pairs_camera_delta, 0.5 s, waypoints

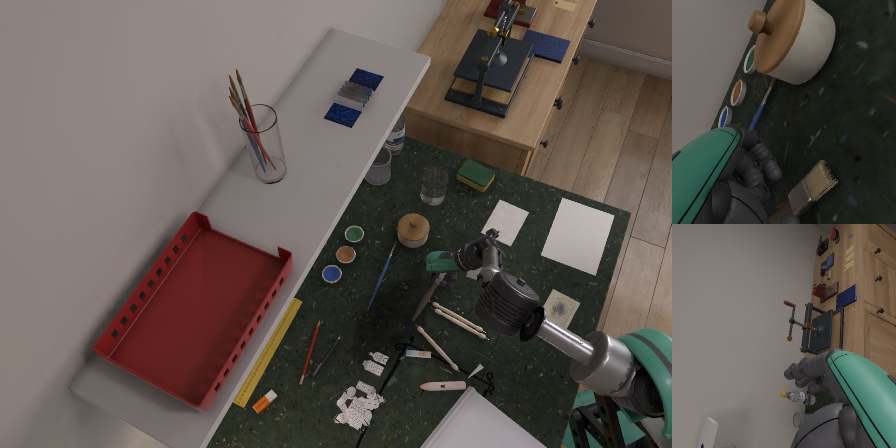R 827 -204 1042, -99 -13 7, 14 -60 79, 96, tips 15 -12 123, 21 106 124, 4 106 125, -13 107 122, -28 104 102. L 260 158 1599, -16 76 63, 85 43 -31, 19, tips 17 -23 106, 17 -70 108, 7 -44 75, -10 -40 67, -21 -39 60. Camera 1464, -6 -53 -85

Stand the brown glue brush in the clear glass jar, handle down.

R: position x=+0 y=+0 z=+0 | L: position x=+7 y=+0 z=+5 rotation rx=+0.4 ry=+0.6 rz=+0.2 grip=+1 thumb thumb_x=+0 thumb_y=+0 thumb_z=+0 index index_x=+0 index_y=+0 index_z=+0 middle middle_x=+0 middle_y=+0 middle_z=+0 little little_x=+0 little_y=+0 little_z=+0
